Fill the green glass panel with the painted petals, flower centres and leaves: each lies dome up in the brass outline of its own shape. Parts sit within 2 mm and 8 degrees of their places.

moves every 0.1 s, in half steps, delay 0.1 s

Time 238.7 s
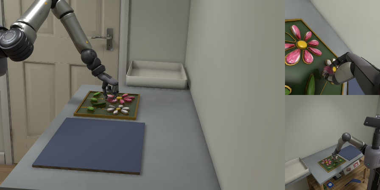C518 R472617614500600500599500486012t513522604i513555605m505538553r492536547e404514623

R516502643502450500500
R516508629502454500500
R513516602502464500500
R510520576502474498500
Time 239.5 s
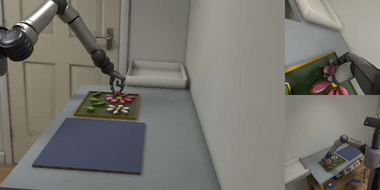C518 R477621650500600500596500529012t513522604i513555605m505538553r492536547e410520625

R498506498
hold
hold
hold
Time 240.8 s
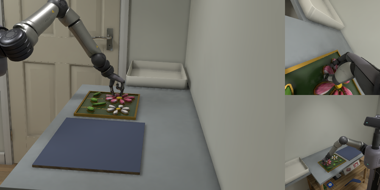C518 R477625651500600500596500529013t512521604i512556605m505538553r492536547e410523627

Rt500497500i500503500
Ri500502500
Ri500502500m500500501r500500501
Ri500502500m500499504r500499504
R498496500m500498506
R498488500m500499506r500499505
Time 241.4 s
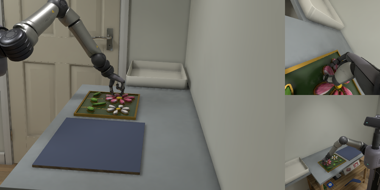C518 R477625651500600500596500529018t512518604i512560605m505537554r492535549e410523627

R498478500t500496500i500504500m500500505r500499504
R496464500t500488500i500512500m500500502r500499504
R496458496t500481500i500519500m500500502
R497464488500502500500
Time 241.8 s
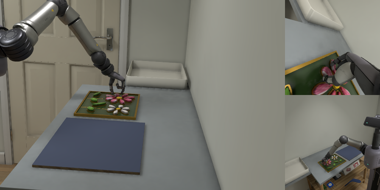C518 R477622651500600500596500529024t512514605i512565605m505536561r492534554e410521626

R497476475500506500500m500501501
R497482451498512500500
R496480427500518500500
R495476399500524500500
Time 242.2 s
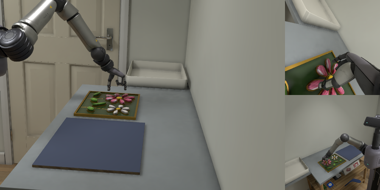C518 R477617647500600500596500526047t512499604i512580605m505537562r492533555e409517623

R496472377500530500500
R496468363500532500500
R496466359500534500500
R494464356498534500500
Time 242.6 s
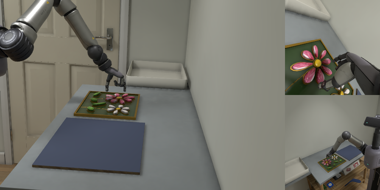C518 R476613627500600500599500510048t512498604i512580605m505537562r492533555e407510618

R494462356498536500500
R494460356498536500500
R494460356500534500500e504466444
R494460356500534500500e507468440
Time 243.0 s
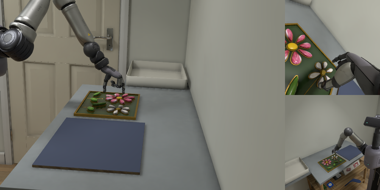C518 R476606602500600500599500489048t512498604i512580605m505537562r492533555e408503610

R494462356500534500500
R494466358498534500500
R494470362498534502500
R496474379498530502500
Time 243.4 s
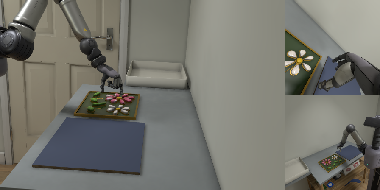C518 R475600577501600501595500469048t512498604i512580605m505537562r492533555e410497598

R495476399498526500500
R496482427498518500500
R497486453498512500500
R499492478
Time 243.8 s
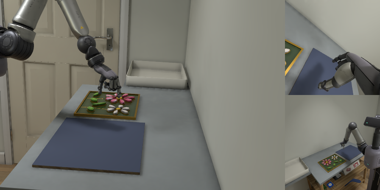C518 R474596557500600500589500454048t512498604i512580605m505537562r492533555e411494588

hold
hold
hold
hold
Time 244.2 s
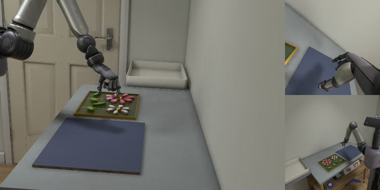C518 R474595554500600500588500452048t512498604i512580605m505537562r492533555e411494587

hold
hold
R500498502
hold
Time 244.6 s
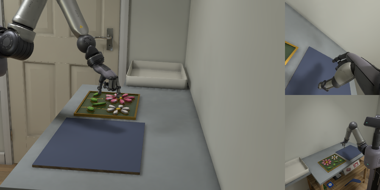C518 R474595554500600500588500452048t512498604i512580605m505537562r492533555e411494587

hold
hold
hold
hold
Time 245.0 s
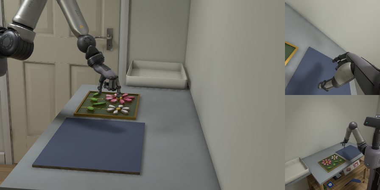C518 R475595554500600500588500452048t512498604i512580605m505537562r492533555e411494587

done
